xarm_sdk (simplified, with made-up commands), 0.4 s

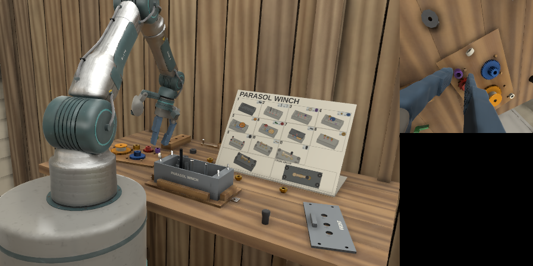R 486 296 55, -24 9 -97, -91 32 26, 29. Base. Camera -350 -740 465, 70 67 -27, 70 -72 4
arm.set_servo_cartesian([485.6, 295.6, 55.1, 164.8, 0.3, -109.5])
arm.set_gripper_position(277)
base.move(0.0, 0.0, 0.0)

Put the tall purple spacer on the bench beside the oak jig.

arm.set_servo_cartesian([484.8, 292.2, 26.7, 165.2, 0.5, -109.4])
base.move(0.1, 0.0, 0.0)
